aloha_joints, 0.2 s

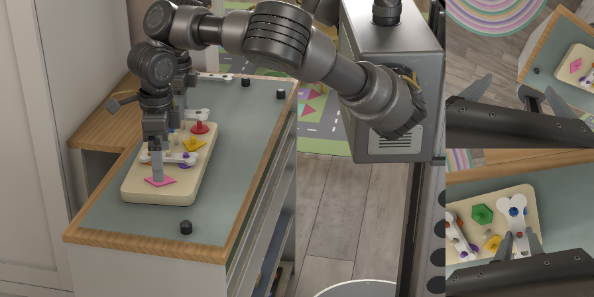R joints 112 22 -117 98 -70 18 -7, 543 -190 99, 0 0 -100, -15 -99 0, 29. L joints 137 31 -132 92 -75 38 141, 540 330 259, 0 0 -100, 0 -100 0, 110. Torso joints 638. Base. Camera 366 1593 1024, 3 -86 -51, -100 -2 -4
[2.394, 0.542, -2.312, 1.606, -1.309, 0.671, 2.462, 1.00, 1.962, 0.389, -2.034, 1.715, -1.214, 0.310, -0.119, 0.26, 0.638, 0.000, 0.000, 0.000]

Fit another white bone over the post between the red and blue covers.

[2.394, 0.541, -2.312, 1.606, -1.309, 0.671, 2.462, 1.00, 1.955, 0.391, -2.035, 1.719, -1.211, 0.302, -0.119, 0.18, 0.638, 0.000, 0.000, 0.000]
